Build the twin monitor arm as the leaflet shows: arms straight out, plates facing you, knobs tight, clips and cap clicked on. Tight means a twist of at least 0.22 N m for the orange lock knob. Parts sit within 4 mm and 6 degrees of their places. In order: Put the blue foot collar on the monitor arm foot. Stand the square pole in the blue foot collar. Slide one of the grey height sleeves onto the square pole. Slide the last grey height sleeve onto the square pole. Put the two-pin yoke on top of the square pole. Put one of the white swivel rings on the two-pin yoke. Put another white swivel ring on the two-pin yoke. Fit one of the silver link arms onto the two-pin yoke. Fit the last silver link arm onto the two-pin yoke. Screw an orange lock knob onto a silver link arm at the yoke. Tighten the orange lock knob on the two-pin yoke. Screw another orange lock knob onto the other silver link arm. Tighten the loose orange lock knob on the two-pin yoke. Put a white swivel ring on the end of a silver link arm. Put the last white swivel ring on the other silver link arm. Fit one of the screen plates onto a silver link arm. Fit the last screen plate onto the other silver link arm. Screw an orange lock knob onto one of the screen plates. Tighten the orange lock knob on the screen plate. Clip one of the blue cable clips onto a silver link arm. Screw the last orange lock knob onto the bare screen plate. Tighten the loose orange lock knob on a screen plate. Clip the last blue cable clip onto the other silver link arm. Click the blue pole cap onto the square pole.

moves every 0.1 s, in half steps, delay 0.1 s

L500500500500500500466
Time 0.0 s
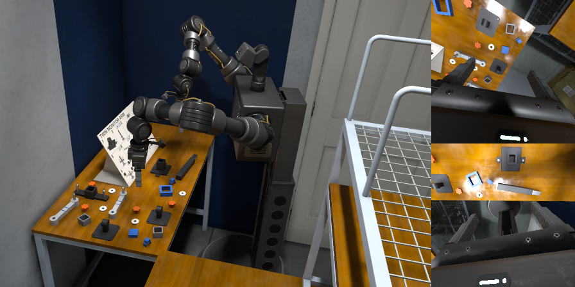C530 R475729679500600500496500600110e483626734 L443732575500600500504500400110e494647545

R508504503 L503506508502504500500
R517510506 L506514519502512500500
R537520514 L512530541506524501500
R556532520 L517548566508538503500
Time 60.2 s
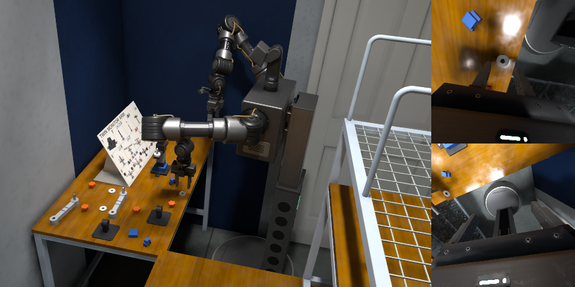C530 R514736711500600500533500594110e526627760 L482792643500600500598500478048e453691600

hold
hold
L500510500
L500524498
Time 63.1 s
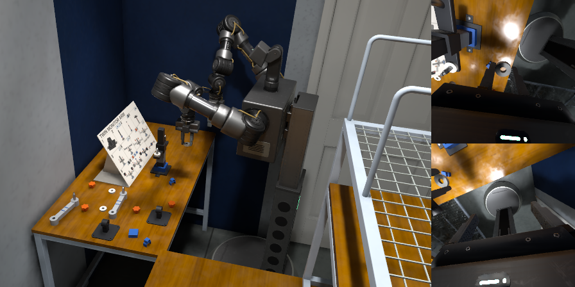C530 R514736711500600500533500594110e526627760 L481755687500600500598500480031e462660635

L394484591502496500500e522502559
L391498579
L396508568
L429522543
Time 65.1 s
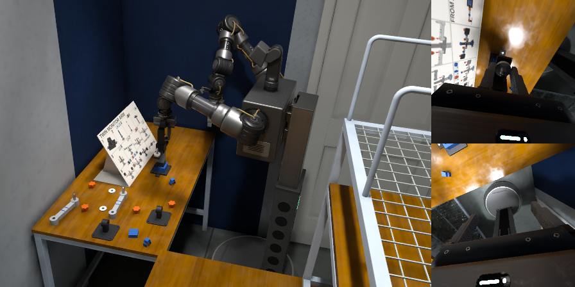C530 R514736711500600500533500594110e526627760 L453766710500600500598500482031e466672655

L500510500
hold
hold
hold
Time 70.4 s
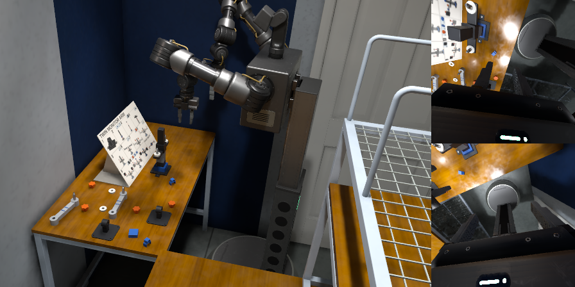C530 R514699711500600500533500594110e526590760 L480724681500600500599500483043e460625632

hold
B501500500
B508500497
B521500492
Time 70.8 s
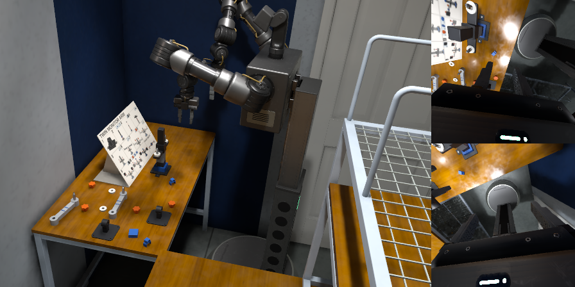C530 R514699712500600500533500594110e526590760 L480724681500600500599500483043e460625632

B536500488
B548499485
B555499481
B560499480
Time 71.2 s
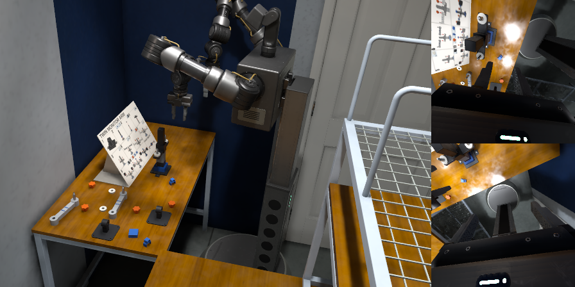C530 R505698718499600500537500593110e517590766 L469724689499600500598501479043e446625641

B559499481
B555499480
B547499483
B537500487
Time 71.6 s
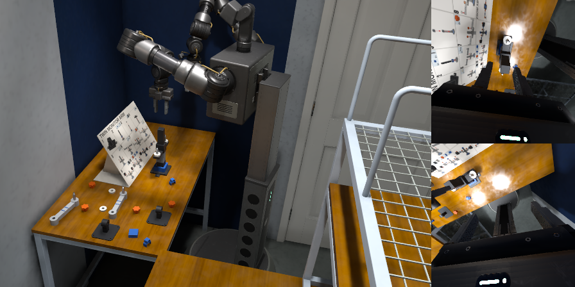C530 R485699731500600500541500591110e500590779 L448725704500600500597500474043e422625659

B523500492
hold
hold
hold
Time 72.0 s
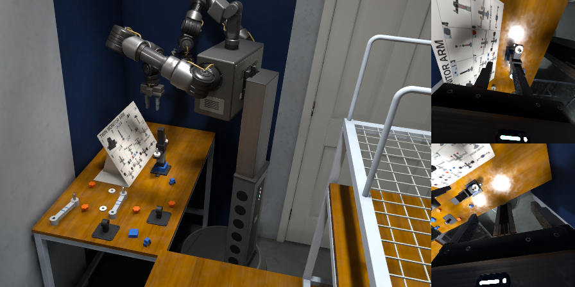C530 R474699740501600500544500590110e492590786 L436725714500600499596499471043e411625667

hold
hold
hold
hold
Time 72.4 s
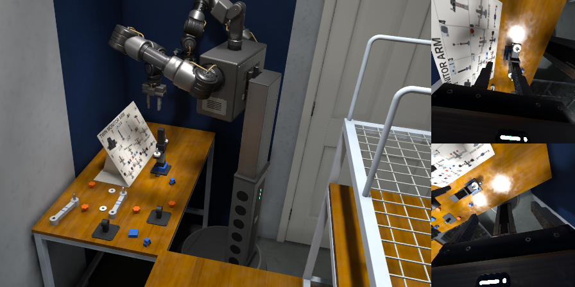C530 R476699739500600500544500590110e493590785 L438724713500600500596500471043e412625667

hold
hold
hold
hold
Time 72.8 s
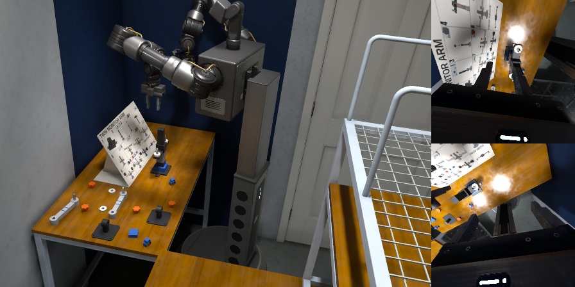C530 R475699739500600500545500590110e493590785 L437724713500600500596500471043e412625667

L493510487502500500495
L489520469502498498500
L482538440506498499500
L477550415508496499500
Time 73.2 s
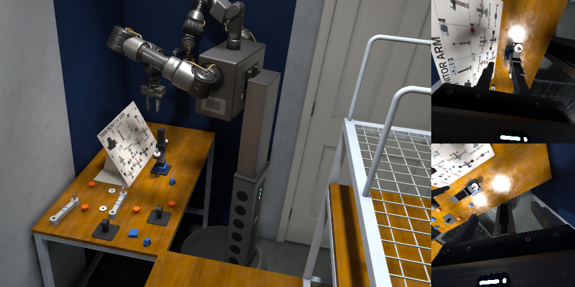C530 R476699739500600500545500590110e493590785 L437726711500600500596500471038e410626664

L471562396510496499500
L468566388510494497500
L468568388512494497500e477566357
L468570386510494497500e488564344
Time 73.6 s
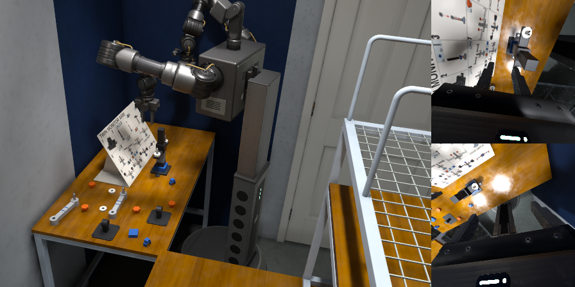C530 R476699739500600500545500590110e493590786 L432737693501600507596501474038e403636644

L470570386512496497500
L470568388512496497500e523582321
Re500500500 L470570384510496499500e543580322
L468568384510494499500e560566333
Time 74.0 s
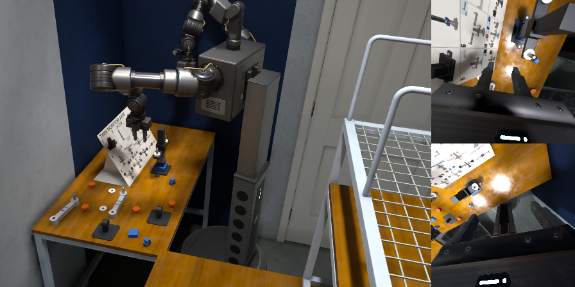C530 R476699739500600500545500590110e493590786 L426750671503599515597501477038e403650612

L468568388510494499500e570552349
L468570388512496497500e581546362
L470568388512496497500e581534384
L468568386512496497500
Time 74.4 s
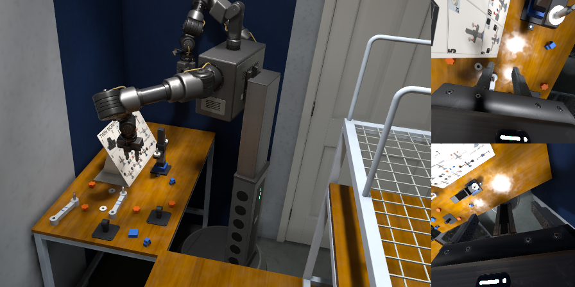C530 R476699739500600500545500590110e493590786 L421762652503598521598501480038e416662582

L468568386510496497500
L468568388510496497500
L471568396510496499500
L473566409510496499500
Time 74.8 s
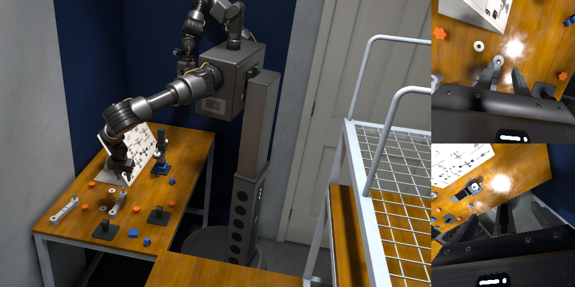C530 R476699739500600500545500590110e493590786 L414777627505595529599500483038e429666568

L484558440
L493546471
L498526496
hold
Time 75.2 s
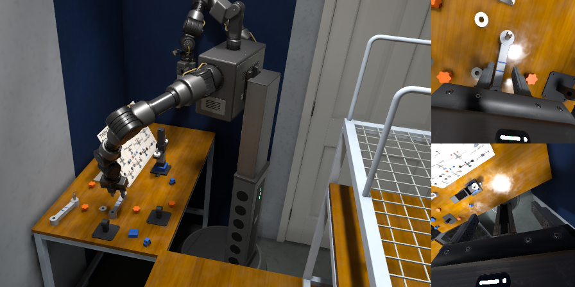C530 R476699739500600500545500590110e493590786 L410788614505594534599500485038e431670566

hold
hold
hold
L500510500
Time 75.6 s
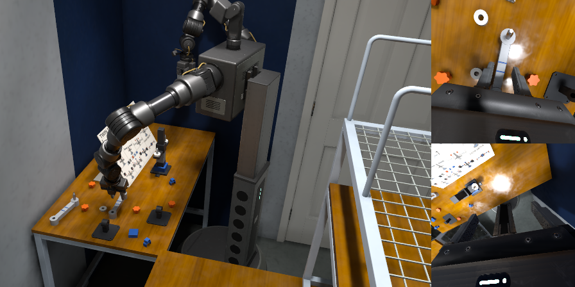C530 R476699739500600500545500590110e493590785 L410790614505594534599500485038e430671567

L500524500
L500542502
L498552502
L500546502
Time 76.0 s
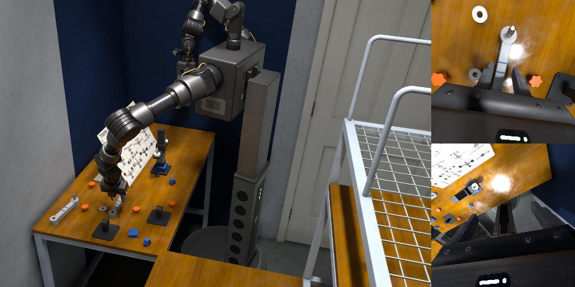C530 R476699739500600500545500590110e493590785 L410794614505594534599500485038e429673569

L500532500500500500462
L502516500
hold
hold
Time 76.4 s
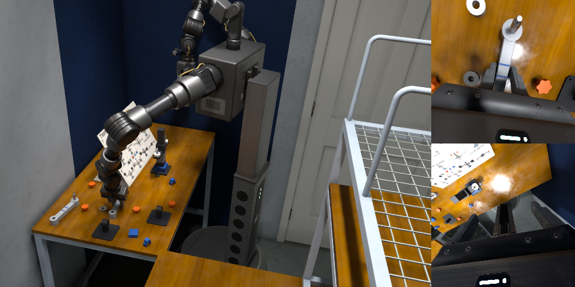C530 R476699739500600500545500590110e493590785 L410801614505594534599500485023e428679573

L500498500
L500484500
L500466502500496500500
L505442509496484496500
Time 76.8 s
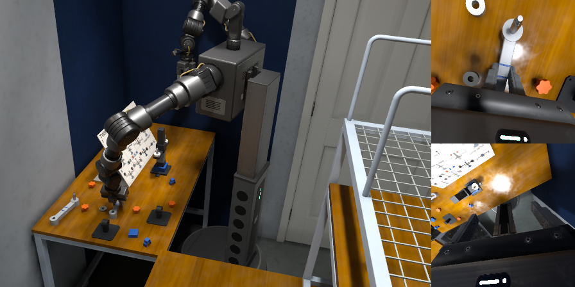C530 R476699739500600500545500590110e493590785 L410801614505594533599500485022e428678572

L514428518491468491500
L521436528487452487500
L527452533484438482500
L526462537482430482500
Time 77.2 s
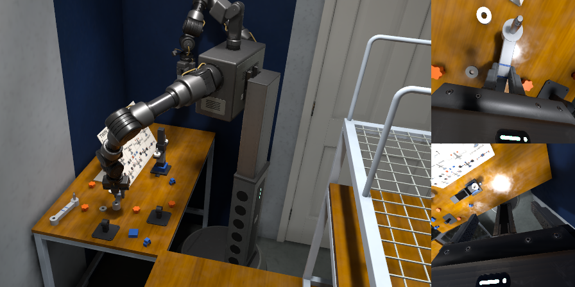C530 R476699739500600500545500590110e493590785 L412789617504596529600495504022e430671567

L526466537482428484500
L528466539483428488500
L528466539483428490500
L528464537483428490500
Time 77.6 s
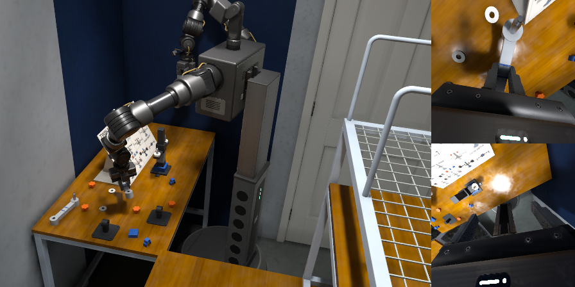C530 R475699739500600500545500590110e493590785 L417783624502598519586488550022e429670568

L528464539483426492500
L528464537483424494500
L528466539482424496500e456502558
L528466537484426498500e453498563
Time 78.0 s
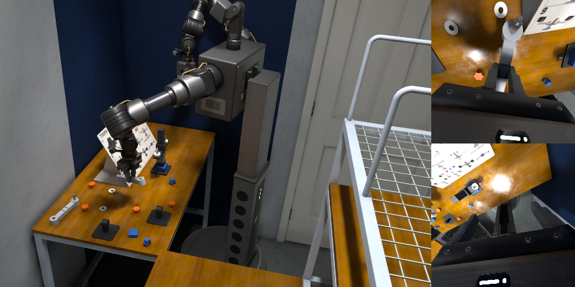C530 R476699739500600500545500590110e493590785 L423776631500600508551493586022e424671575

L528464539484426500500e450500577
L530464537484426502500e449498587
L528464539483426504500e445490601
L528464539485424508500e448486613
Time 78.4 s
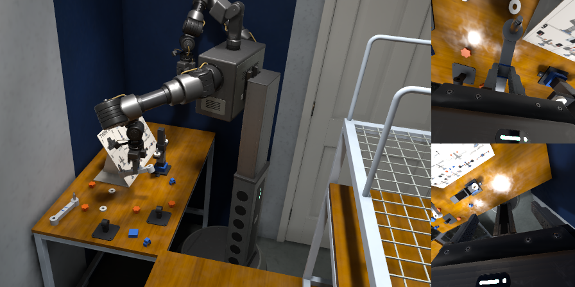C530 R476699739500600500545500590110e493590785 L428769638499600498504502600022e414671588

L528464539485424510500e448474627
L530464537485424510500e454460636
L528464537485426512500e461454641
L530464537486426515500e476450648
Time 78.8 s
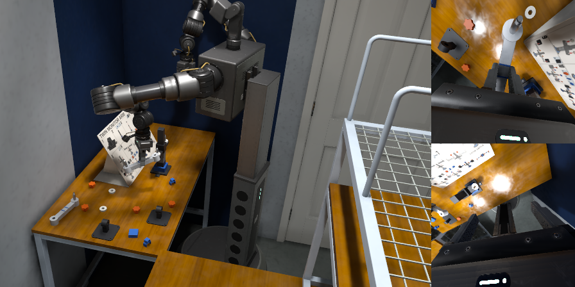C530 R476699739500600500545500590110e493590785 L433762646497599487456510589022e404666611

L530464537486426517500e487454641
L530464537486426519500e499450643
L528464535488428521500e512448638
L527468533488432521500e518454619
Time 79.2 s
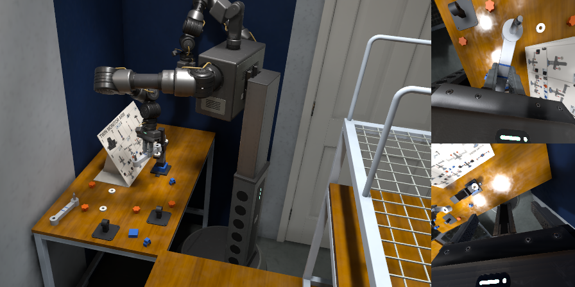C530 R476699739500600500545500590110e493590785 L439756653496597476418510556022e401657639

L525476531490440521500
L518500522492458515500
L509520511497478508500
L502522502
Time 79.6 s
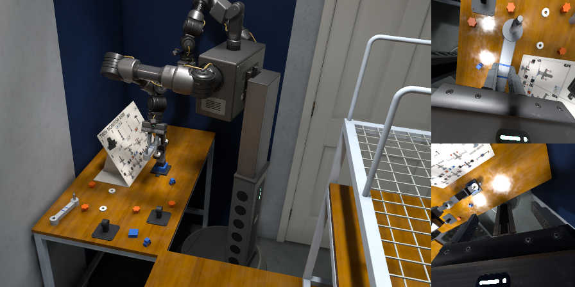C530 R476699739500600500545500590110e493590785 L443752659494594467402501520022e404652659

hold
hold
L502498500
hold
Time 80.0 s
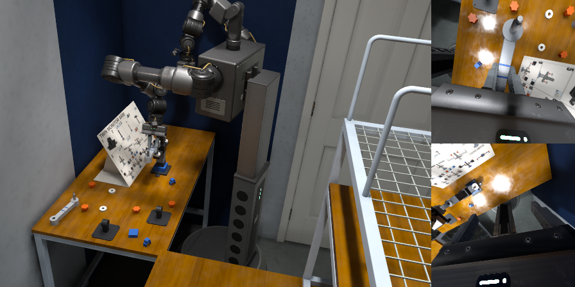C530 R475699739500600500545500590110e493590785 L443755659495594467401500517022e404654659

hold
L500506500
L500514500
L500520500
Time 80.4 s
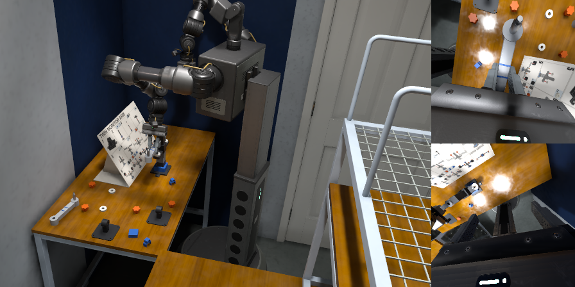C530 R476699739500600500545500590110e493590786 L443755659494594467401500517022e404655659

L502524500
L502528500
L500532500
L500532500
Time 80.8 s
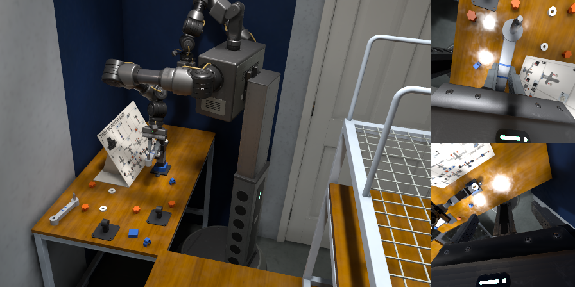C530 R476699739500600500545500590110e493590786 L444760659494594467401500517022e404660659

L500528500
L498522500504502500500
L496516498510502499500
L496512496514502497500
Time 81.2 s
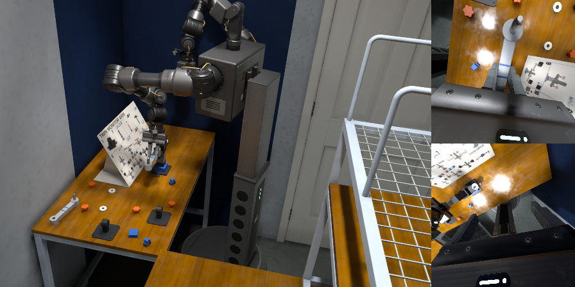C530 R476699739500600500545500590110e493590785 L443766659494594467402500517022e405665659

L496510496512502497500
hold
L498502500502500500500
L500500500
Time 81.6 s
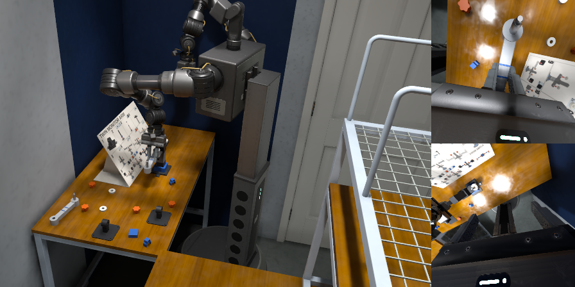C530 R476699739500600500545500590110e493590786 L443768658495597475402500519022e403666651

hold
hold
R500482500500502500500 L500502500502500500511
R500460500500506500500 L500498500
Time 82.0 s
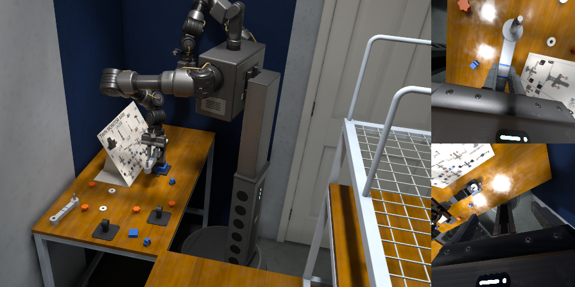C530 R476699739500600500545500590110e493590785 L443768658495597475402500519022e403666651

R500422500500512500500 L500484500
R500390500500516500500e580440504 L500466500500500500514
R502368500500520500500e596434502 L493440493
R502358498500524500500e599438496 L480422484
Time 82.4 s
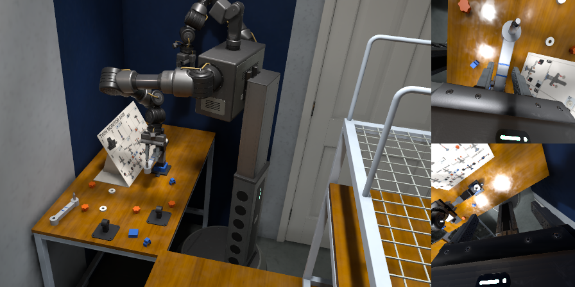C530 R475686739500600500551500586110e503583787 L442765658495597476402500519038e403664651

R502354498500526500500e595448492 L444432460498502500500
R500356498500528500500e586454483 L414456437496504500500e490434380
R498360496500530498500 L394476420496506502500e499450359
R496370496500530498500e551470473 L386484416498506502500e511460358
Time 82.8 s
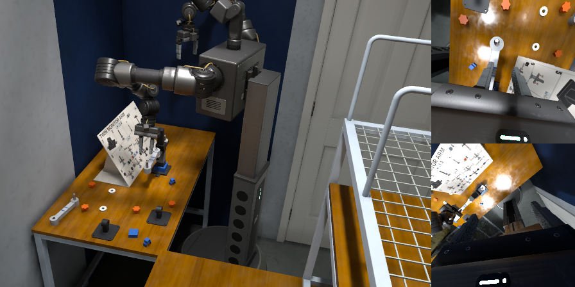C530 R476658740499600500564501577110e522572786 L433753652495597474402500520038e401650637

R498398498500526498500e531482475 L384490415498506502500
R500434500500518500500 L388496420496508502500
R500468504 L390506422496508502500e525512394
L390516422496506502500e526524406
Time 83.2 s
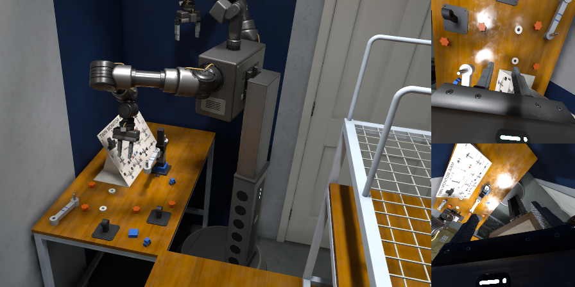C530 R476638738500600500576500565110e530567781 L412751635493596473403500524038e404644611

L390530420496506502500e524540422
L390542420496506504500e518548448
Re500500500 L395552425496506504500e514554463
L399562429498506504500e510560479
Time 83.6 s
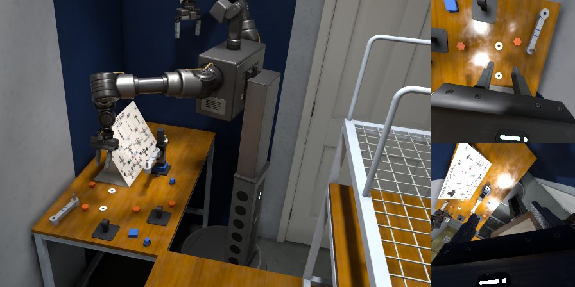C530 R476636739500600500577500564110e530567781 L391756620492595471404500528038e409651596

L404570434498506502500e504566496
R502500502 L406574434496506502500e501570510
L408578436496506502500e497568528
L408580436498506504500
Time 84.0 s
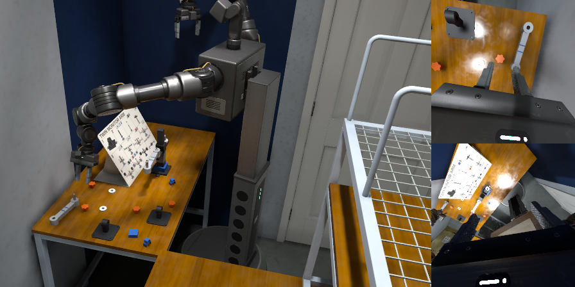C530 R476636739500600500577500564110e530567781 L372768606491595470405501531038e410662594

L414576443498506504500
L425574450498506504500
L449564470
L475552489
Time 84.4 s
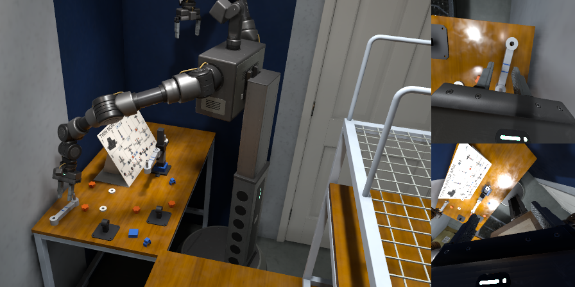C530 R475636739500600500577500564110e530567781 L356783593489594468406500534038e408677604

L494534503
hold
hold
hold
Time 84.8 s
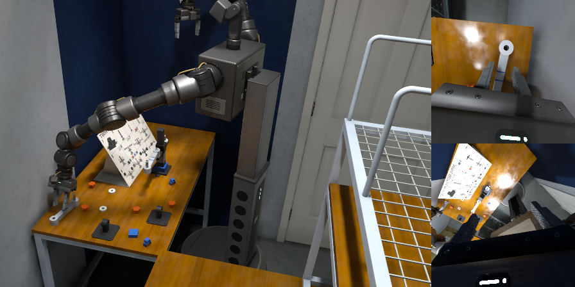C530 R476636739500600500577500564110e530567781 L352790592488594468406500535038e409685612

hold
hold
hold
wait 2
L500510502
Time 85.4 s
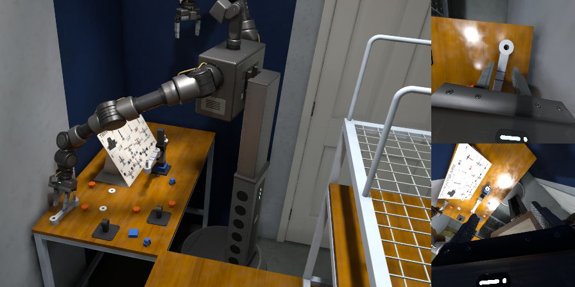C530 R476636739500600500577500564110e530567781 L352790592488594468406499535038e409685611

L500524500
L500544500
L500552498e525584567
L500548500e533588568
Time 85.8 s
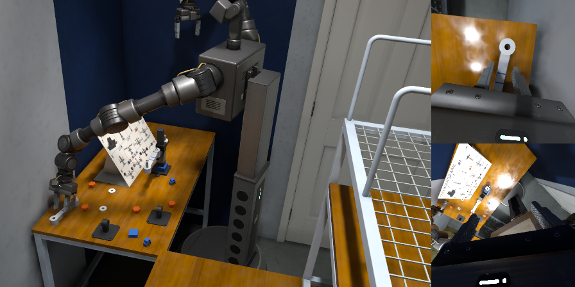C530 R476636739500600500577500564110e530567781 L352795592488594468406500535038e410691616

L500532502498500500462e531570550
L498514502498502500500e520538524
L500506502
hold
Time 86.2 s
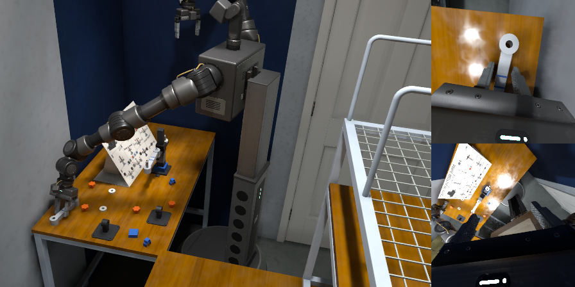C530 R476636739500600500577500564110e530567780 L352801592488594468407500536030e416704626

L500500500
hold
L500498498
L500484498e480464478
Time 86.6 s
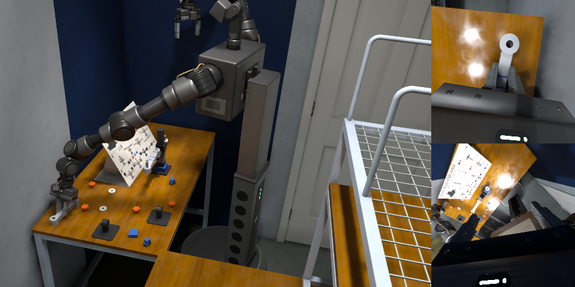C530 R476636739500600500577500564110e530567781 L352801592488594468407500536022e416704626

L504470496502498500500
L512452505
L521442512504498502500e484406384
L524436517505500507500
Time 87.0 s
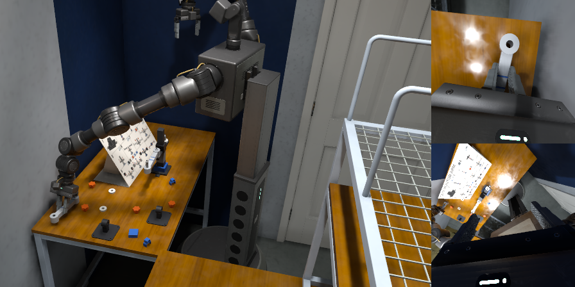C530 R475636739500600500577500564110e530567780 L354796592488594468406500535022e411694617

L534436520509498509500
L555440528511496509500
L570440538513494511500
L582434547517494514500
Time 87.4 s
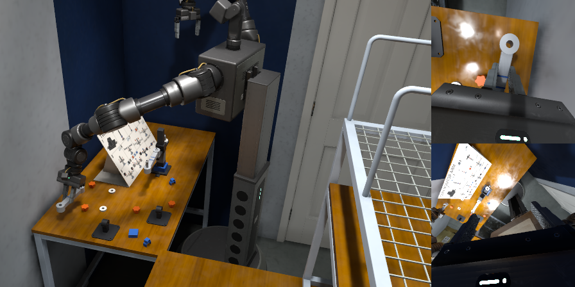C530 R475636739500600500577500564110e530567780 L361784597482594472406492533022e413679595

L593428556518492516500
L595424568520492516500
L596424579522492516500
L589430590523492514500e517472474
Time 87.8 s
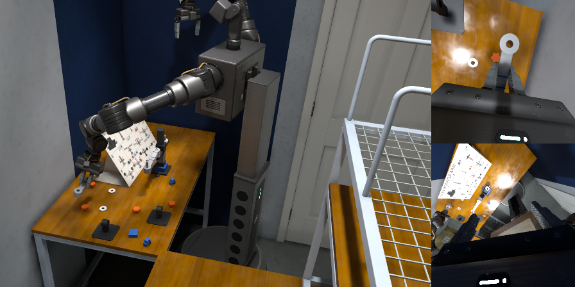C530 R476636739500600500577500564110e530567780 L378769608472594483407477527022e421670577

L584436599521490510500
L575444612519490506500
L566450622520492504500
L557460629518492502500e438488594
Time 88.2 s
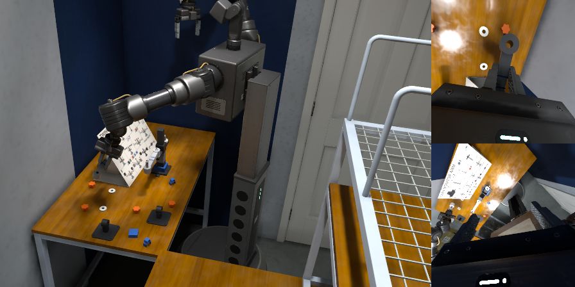C530 R476636739500600500577500564110e530567780 L393757627465593494408466518022e422666575

L552466632516492500500e422464627
Re500498500 L546472636512494497500e417442662
L542478637509494495500e429432680
L540484639505496492500e446446685
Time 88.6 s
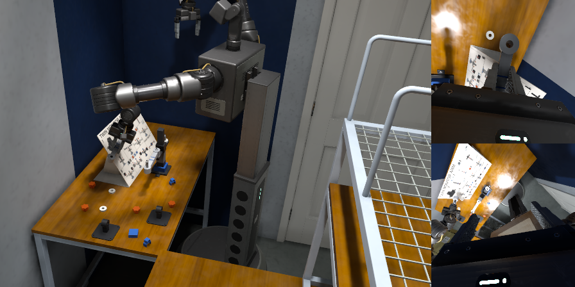C530 R475636739500600500577500564110e531568780 L402750653464593502407464510022e409660597

Re498500500 L540492637501496492500e469464682
L544494635497498490500e487468684
L550496632495498487500e504470671
L561502627492500485500e517484659
